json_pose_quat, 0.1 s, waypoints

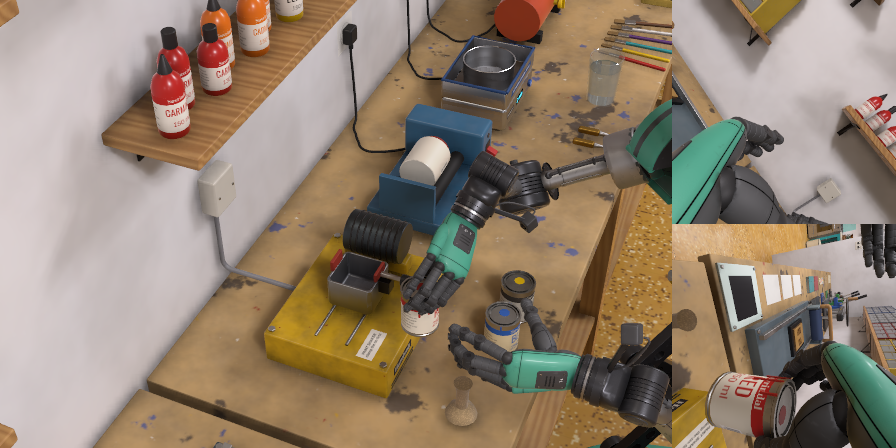R 591 -103 231, 58 -24 -78, 39 92 1, 58, tips 18 10 125, 21 82 126, 4 82 126, -13 101 122, -27 95 107. L 582 114 367, 13 -99 0, -99 -13 -2, 96, tips 15 12 123, 21 -106 124, 4 -106 125, -13 -107 122, -28 -104 102. Camera 1082 970 1373, -24 -73 -65, -94 34 -4
{"right": {"position": [0.591, -0.103, 0.231], "rotation": [0.329, 0.191, 0.923, -0.062], "gripper": 0.058, "thumb": [0.018, 0.010, 0.125], "index": [0.021, 0.082, 0.126], "middle": [0.004, 0.082, 0.126], "ring": [-0.013, 0.101, 0.122], "little": [-0.027, 0.095, 0.107]}, "left": {"position": [0.582, 0.114, 0.367], "rotation": [0.462, 0.525, -0.473, 0.536], "gripper": 0.096, "thumb": [0.015, 0.012, 0.123], "index": [0.021, -0.106, 0.124], "middle": [0.004, -0.106, 0.125], "ring": [-0.013, -0.107, 0.122], "little": [-0.028, -0.104, 0.102]}}

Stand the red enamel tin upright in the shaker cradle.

{"right": {"position": [0.603, -0.154, 0.249], "rotation": [0.329, 0.192, 0.923, -0.062], "gripper": 0.044, "thumb": [0.018, 0.019, 0.124], "index": [0.021, 0.076, 0.126], "middle": [0.004, 0.079, 0.126], "little": [-0.027, 0.097, 0.106]}, "left": {"position": [0.582, 0.113, 0.367]}}
